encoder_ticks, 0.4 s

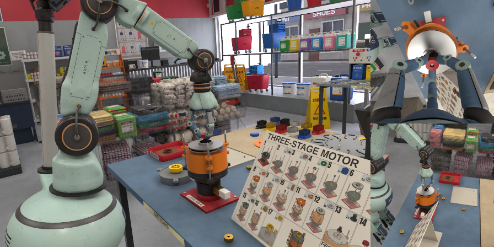R joints 13 4 116 3 53 26, 375 -85 1044, 0 1 -100, 75 -66 -1, 21, tips 0 -19 146, 16 9 146, -16 10 146. Torso joints 273. Base. Camera -186 -898 1327, 50 83 -24, 85 -53 -8
2197,2096,3365,2079,2646,2348,21,0,-19,146,16,9,146,-16,10,146,273,0,0,2048

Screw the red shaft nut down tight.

2197,2095,3366,2077,2647,2977,7,0,-3,139,-3,-2,135,1,-2,135,273,0,0,2048
